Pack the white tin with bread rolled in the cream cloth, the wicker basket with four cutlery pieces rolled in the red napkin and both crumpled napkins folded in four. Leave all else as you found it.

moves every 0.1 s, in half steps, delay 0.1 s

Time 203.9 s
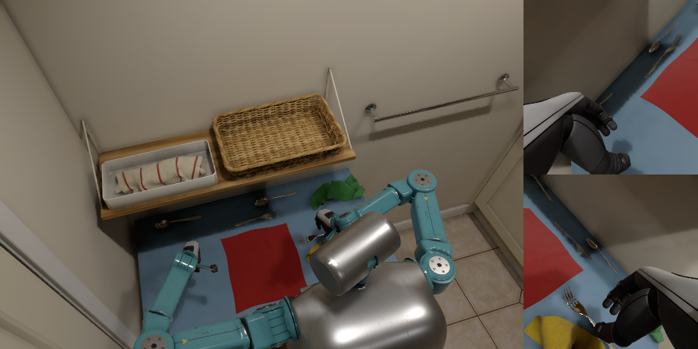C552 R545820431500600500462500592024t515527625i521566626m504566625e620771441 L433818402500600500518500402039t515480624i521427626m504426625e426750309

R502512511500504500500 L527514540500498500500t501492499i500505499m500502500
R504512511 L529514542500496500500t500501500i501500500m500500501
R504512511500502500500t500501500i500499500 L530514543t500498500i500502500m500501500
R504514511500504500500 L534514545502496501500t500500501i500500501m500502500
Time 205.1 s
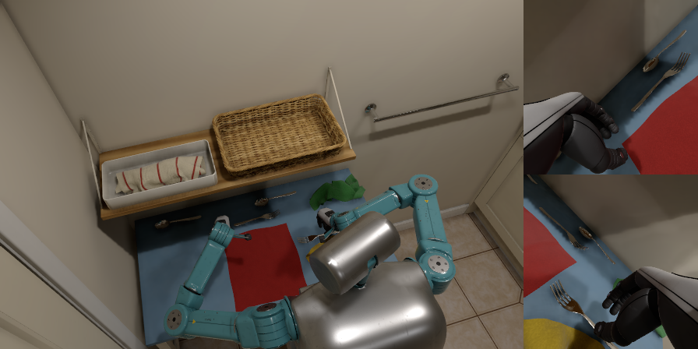C552 R547829437500600500469500595023t515528625i521566626m504566625e623776440 L457828434500600500524500403024t515472624i521434625m504431625e432805348

R501516508500502500500 L545518554t500498500i500503500m500501500
R502514507 L543518552500498500500t500502501i500499501m500502501
R502514507500502500500 L543518550500498500500t500499500i500501500m500501500
R501514506 L541516546t500494499i500504499m500503499
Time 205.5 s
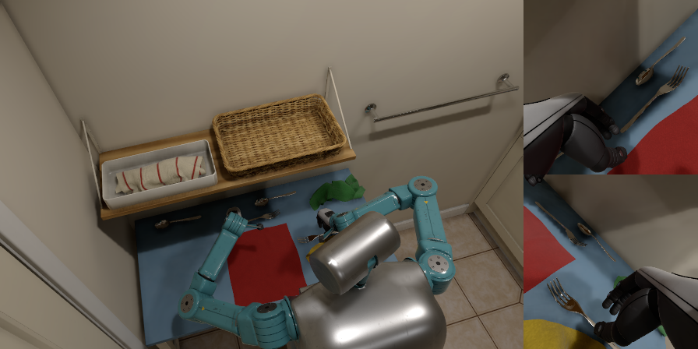C552 R547832439500600500470500595023t515528625i521566626m504566625e624778440 L467832445500600500525500403022t515472624i521435625m504433626e440809361

R501512506500502500500 L538514543t500501500i500499500m500502500
R500510503 L534514541500498500500
R500510503502502501500e500500500 L532512537t500503501
R500510503 L530512533
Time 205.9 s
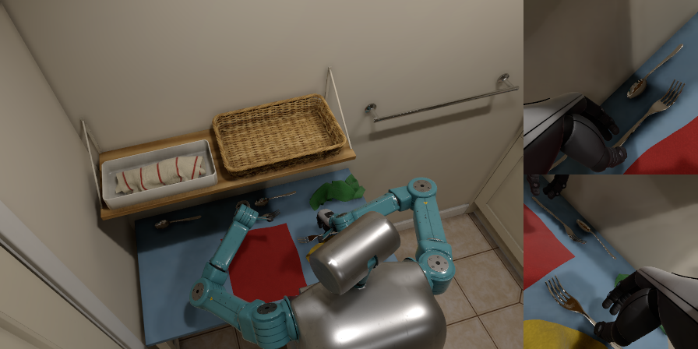C552 R547835440500600500471500596023t515528625i521566626m504566625e624779439 L474835453500600499526499404022t515472624i521435625m504435625e447811370

R500508503 L530512530
R500508503 L527510528
R500508503 L524510525
L515506516
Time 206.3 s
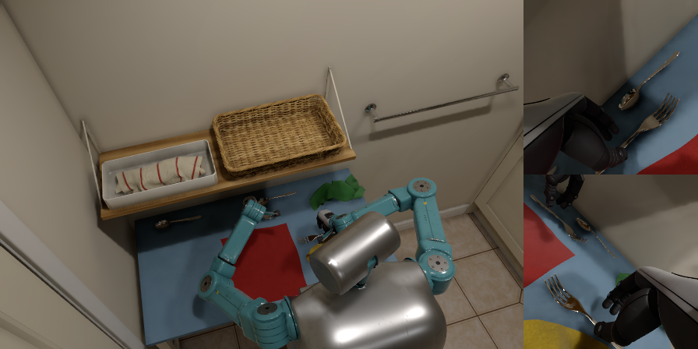C552 R547837440500600501472499596023t515528625i521566626m504566625e624780439 L480837459500600499526499404022t515472625i521435625m504435625e452812375

hold
hold
hold
R500504500500502500500 L500502500
R500506500 L499506502500498500500
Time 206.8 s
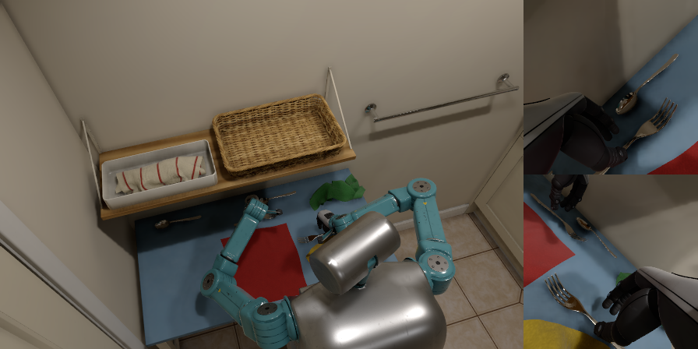C552 R547837440500600501472499596023t515528625i521566626m504566625e624780439 L481838460500600500526500404022t515472625i521435625m504435625e453812376

R497510500 L499508502
R497510500 L502508501
R497512500 L503510502
R497512500497500500500 L503512502
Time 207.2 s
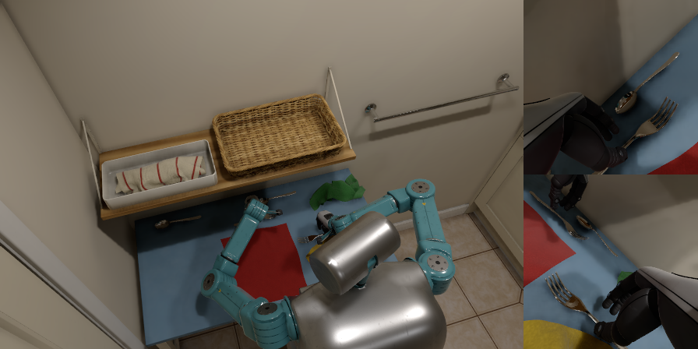C552 R547839441500600501473499596023t515528625i521566626m504566625e623781439 L481839460500600500527500404022t515472625i521435625m504435625e454812376

R497514500 L502512501503498500500
R497514500500502500500 L502512501
R498514499 L502512501
R498512499 L500512503
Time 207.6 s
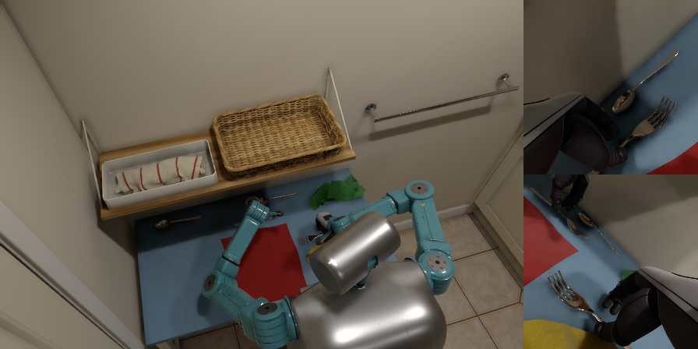C552 R546842441500600500473500596023t515528625i521566626m504566625e622783439 L481842461500600501528501404022t515472625i521435625m504435625e454814375

R497510500 L500512503
R497510500 L502510501
R497510500 L502508501500498500500
R499508502 L502506501
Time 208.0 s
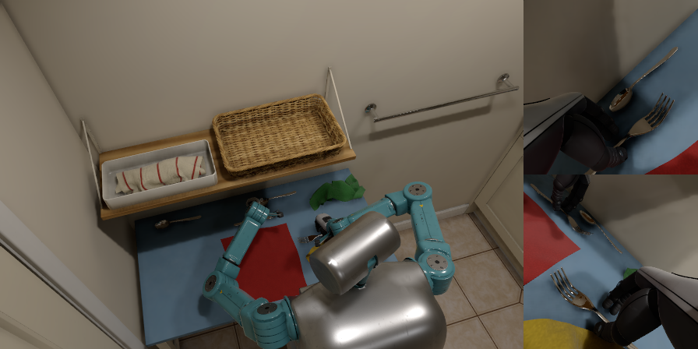C552 R546844441500600500473500596023t515528625i521566626m504566625e622785439 L481844461500600501528501404022t515472625i521435625m504435625e455814375

hold
R500502500
hold
hold
hold
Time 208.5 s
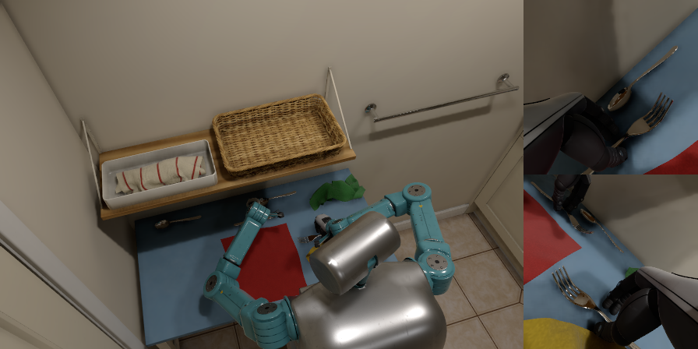C552 R546845441500600500473500596023t515528625i521566626m504566625e622785439 L482845461500600501529501404022t515472625i521435625m504435625e455815375

Rt500505500i500494500m500495500 Lt500494500i500505500m500505500
hold
Rt500505500i500494500m500495500 Lt500494500i500506500m500506500
Rt500505500i500494500m500495500 Lt500495500i500506500m500506500
Rt500505500i500494500m500495500 Lt500495500i500506500m500506500
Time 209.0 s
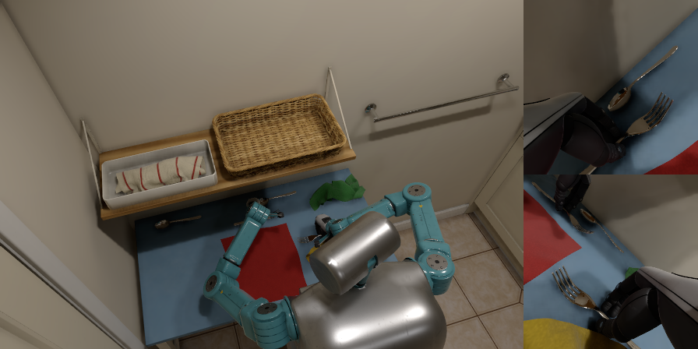C552 R546845441500600500473500596010t515534625i521558626m504560625e622785439 L482845461500600501529501404008t515465625i521441626m504442626e455815375

Rt500505500i500493500m500495500 Lt500495500i500506500m500506500
Rm500495500 Lt500500499i500506499m500501499
Rt500500499i500499499m500494500 Lt500495498i500503499m500502498
Rt500507498i499494498m500499499 Lt501489496i499504498m500503498
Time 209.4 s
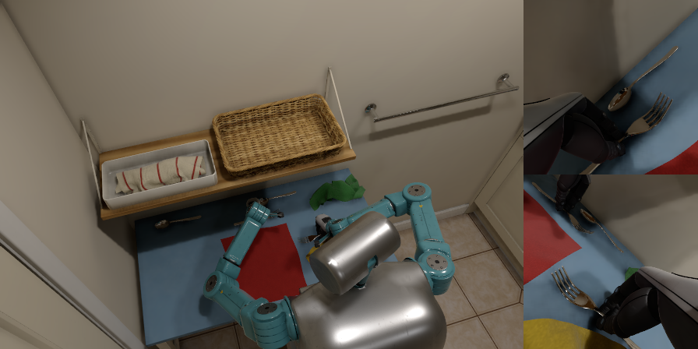C552 R546845441500600500473500596004t515535625i521554627m504555626e622785439 L482845461500600501529501404004t515465625i521446626m504444625e455814375

Rt501513496i499492497m500499498 Lt501484495i499506497m500504498
Rt501517494i499489496m500498497 Li499508497
Rt501515495m500496498 Lm500505498
hold
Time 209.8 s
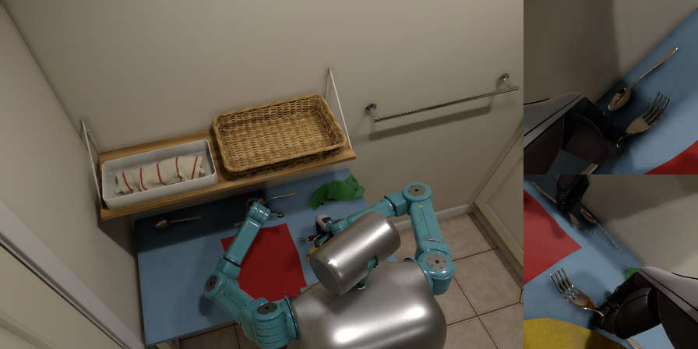C552 R546845441500600500473500596002t515538624i521554626m504556625e622785439 L482845461500600501529501404002t515462624i521445626m504444625e455814375

Li500509496
hold
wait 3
R500496500 L500496500
R500490500 L500492500
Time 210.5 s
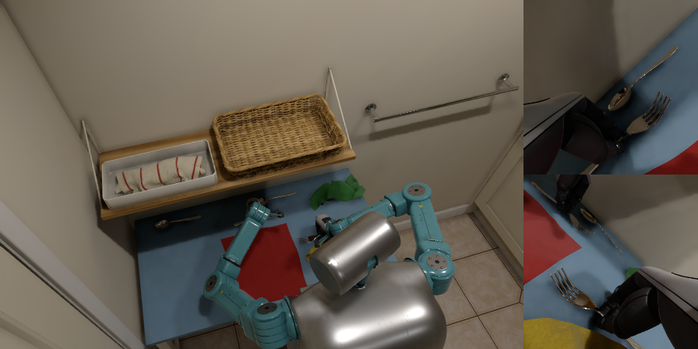C552 R546845441500600500473500596002t515537624i521554626m504556625e622785439 L482845461500600501529501404002t515462624i521445625m504445625e455814375

R499486502 L500488500
R499484504e499486504 L501490498t501493497i499504498m500502499e494492505
R499482504e499484504 L501486498t501497499i499503499
R498480503e498486503 L501482496t501496499
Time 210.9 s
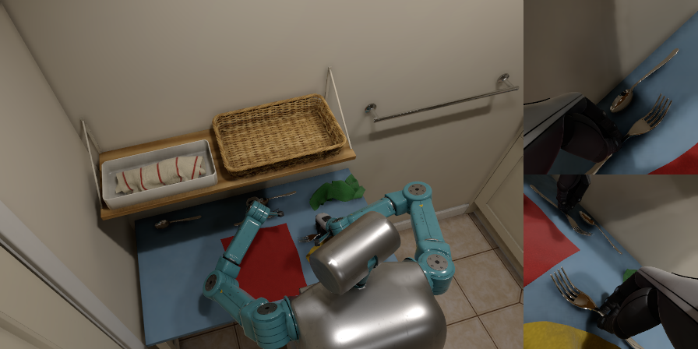C552 R546842441500600500473500596002t515537624i521554626m504556625e622783439 L482842461500600501529501404000t515457623i521448624m504448624e454813376

R496480502e496488502 L502482494t502494498i500504499
R497488500 L501488496t501502502i500500501m500501502
Lt501502501i500499500m500498501
R500500500 Lt501496499i500503499m500501500
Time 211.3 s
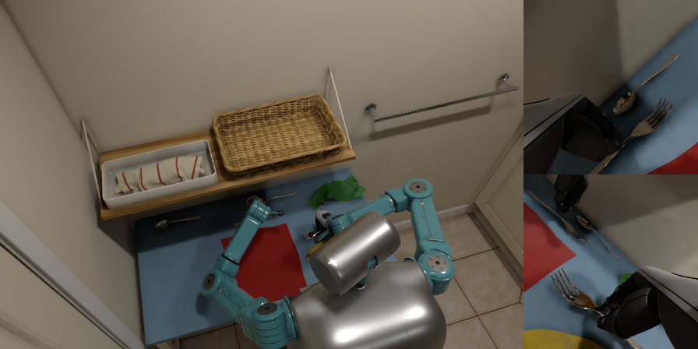C552 R545839441500600500473500596002t515537624i521554626m504556625e621781440 L482839460500600501529501404000t515459624i521447625m504448625e453812376

Lt501489496i500507497m501503498
Lt501492497i500506498m501502499
L500500503t501498499i500502499m500499500
L502500504500498500500t500507501i500495501m500493501
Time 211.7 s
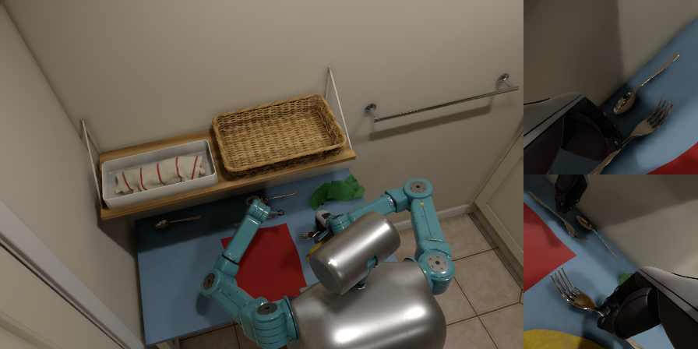C552 R545839441500600500473500596002t515537624i521554626m504556625e621781440 L482839461500600501529501404000t515457623i522448625m504448624e453812376

L502502504t500505501i500497501m500497501
L502502504t500509501i500493501m500493501
L500502503t500503500i500498500m500499500
L500502503500498500500t500506500i500494500m500494500
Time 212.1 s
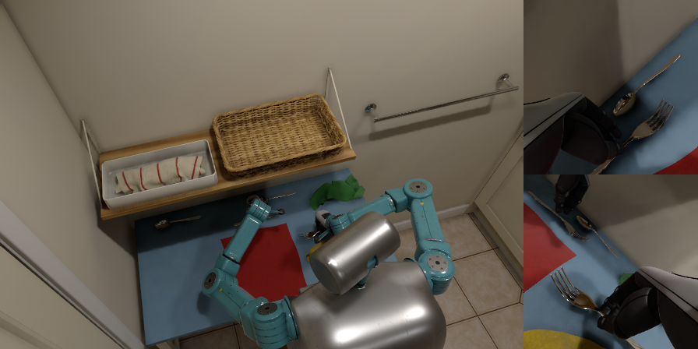C552 R545839441500600500473500596002t515537624i521554626m504556625e621781440 L482840461500600501530501405008t515465624i522442626m504442625e454812377

L499504504t500501500i500499500m500499500
L502504504497498500500t500506500i500495500m500494500
L500504503
L502506501500500500500
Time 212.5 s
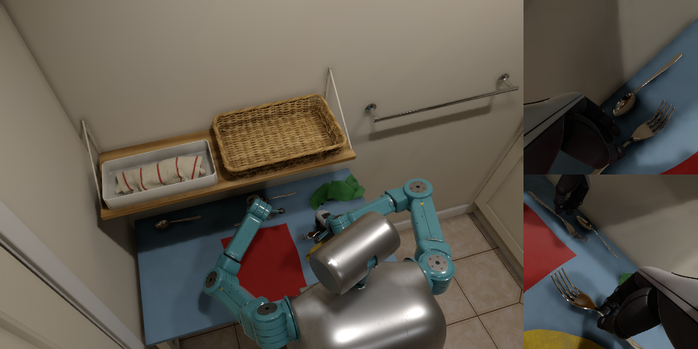C552 R545839441500600500473500596002t515537624i521554626m504556625e621781440 L482840462500600500531500405017t515469624i522437626m504437625e455812378

L500508500
L500508500
L500508500
L503510500
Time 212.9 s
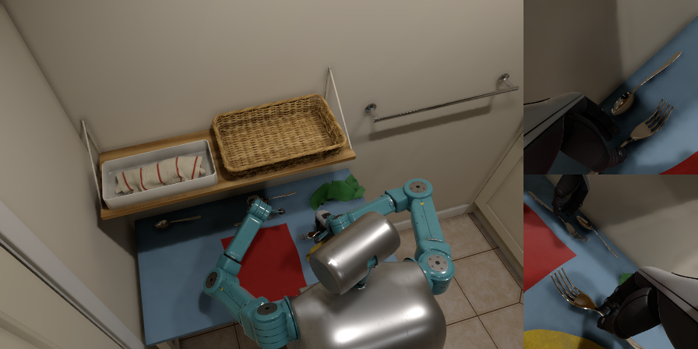C552 R545839441500600500473500596002t515537624i521554626m504556625e621781440 L482842462500600500531500405020t515471624i522436626m504436625e455813377

Rt503514496m501495498 L503510500
L500508500
L500508500
L500510500
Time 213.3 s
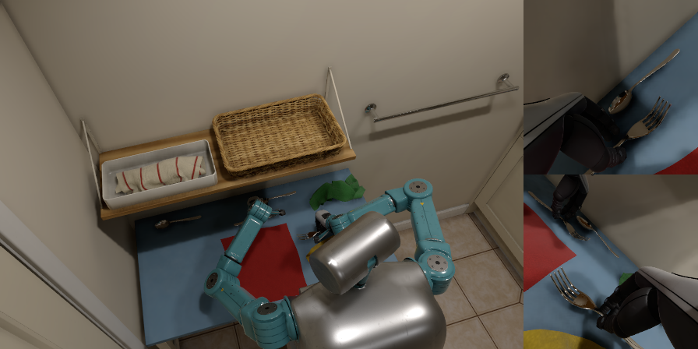C552 R545839441500600500473500596002t516537625i521554626m504555625e621781440 L483844462500600500531500405020t515471624i522436626m504436625e456814376

L500510500
hold
L500502500
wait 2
Lt501497500i499504500m500504500
Lt501495500i499505500m500505500
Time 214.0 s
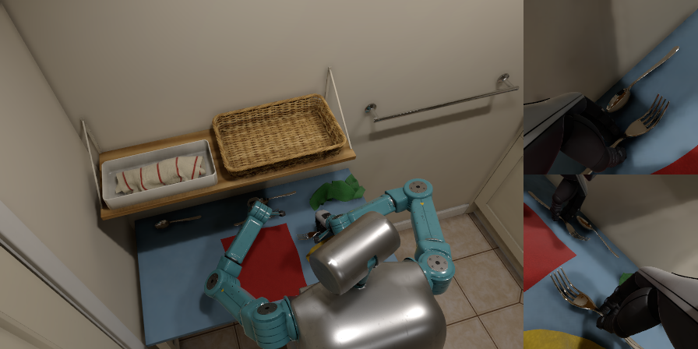C552 R545839441500600500473500596002t516537625i521554626m504555625e621781440 L483845462500600500531500405020t515471624i522436626m504436625e456814376

Li500506500m500505500
Lt500496500i500506500m500505500
Lt500497500i500506500m500505500
Lt500497500i500507499m500505500
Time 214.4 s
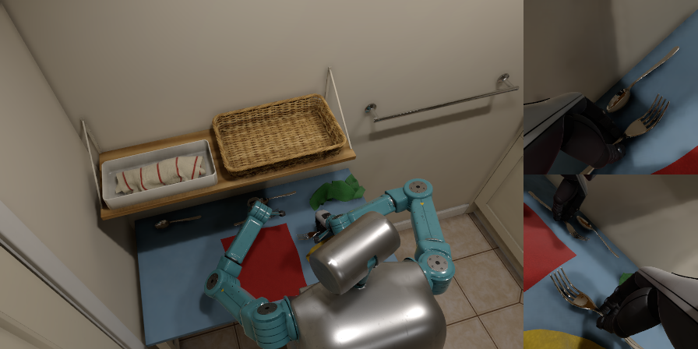C552 R545839441500600500473500596002t516537625i521554626m504555625e621781440 L483845462500600500531500405008t515466624i521443626m504442625e456814376

Lt500496500i500506499m500505500
Lt500498499i500503499m500501499
Lt501492497i499505498m500501498
Lt501487496i499507497m500503498
